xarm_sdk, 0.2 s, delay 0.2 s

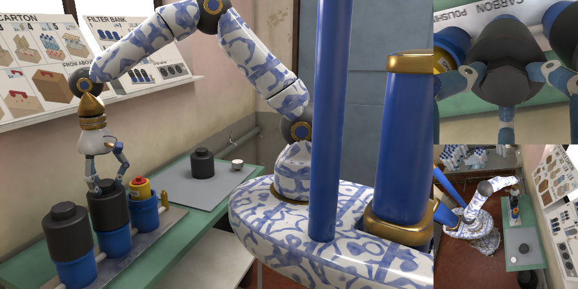R 425 335 204, 1 0 -100, 48 88 0, 43, tips 0 -29 146, 25 16 146, -25 15 146. Base. Camera -276 679 541, 64 -70 -32, -75 -66 -5
arm.set_servo_cartesian([425.4, 335.5, 203.7, 179.7, 0.7, 151.2])
arm.set_gripper_position(254)
arm.move_thumb(0.0, -29.1, 146.2)
arm.move_index(25.0, 15.7, 146.0)
arm.move_middle(-24.7, 15.4, 145.8)
base.move(0.0, 0.0, 0.0)

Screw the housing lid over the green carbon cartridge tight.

arm.set_servo_cartesian([423.7, 334.6, 205.3, 179.5, 0.2, 98.2])
arm.set_gripper_position(165)
arm.move_thumb(0.0, -5.8, 136.2)
arm.move_index(-1.8, -3.3, 131.1)
arm.move_middle(2.0, -2.0, 130.7)
base.move(0.0, -0.1, 0.0)
